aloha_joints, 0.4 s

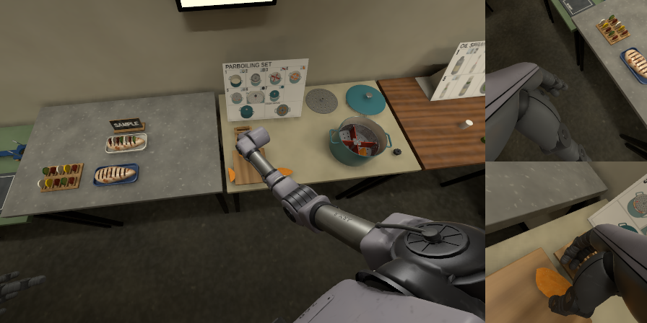R joints 23 3 54 0 -49 5, 575 -307 61, -14 1 -99, 99 -10 -14, 50, tips 15 14 124, 23 79 125, 5 80 126, -11 40 66, -27 38 59. L joints -11 99 134 73 -66 118, 426 385 446, 3 -51 -86, -47 -77 44, 96, tips 15 12 123, 26 -105 124, 5 -106 125, -16 -106 122, -40 -102 103. Torso joints 693. Base. Head -35 66. Camera 209 -34 933, 33 -23 -91, -57 -82 0
[-0.188, 1.732, 2.345, 1.269, -1.154, 2.065, 1.00, 0.015, 0.012, 0.123, 0.026, -0.105, 0.124, 0.005, -0.106, 0.125, -0.016, -0.106, 0.122, -0.040, -0.102, 0.103, 0.409, 0.053, 0.944, 0.008, -0.854, 0.084, 0.52, 0.015, 0.014, 0.124, 0.023, 0.079, 0.125, 0.005, 0.080, 0.126, -0.011, 0.040, 0.066, -0.027, 0.038, 0.059, 0.693, 0.000, 0.000, 0.000, -0.612, 1.152]

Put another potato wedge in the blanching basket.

[-0.188, 1.733, 2.345, 1.270, -1.153, 2.065, 1.00, 0.015, 0.012, 0.123, 0.026, -0.105, 0.124, 0.005, -0.106, 0.125, -0.016, -0.106, 0.122, -0.040, -0.102, 0.103, 0.455, 0.053, 0.802, 0.020, -0.769, 0.063, 0.52, 0.015, 0.014, 0.124, 0.024, 0.080, 0.125, 0.005, 0.080, 0.126, -0.011, 0.040, 0.066, -0.027, 0.038, 0.059, 0.693, 0.000, 0.000, 0.000, -0.612, 1.152]
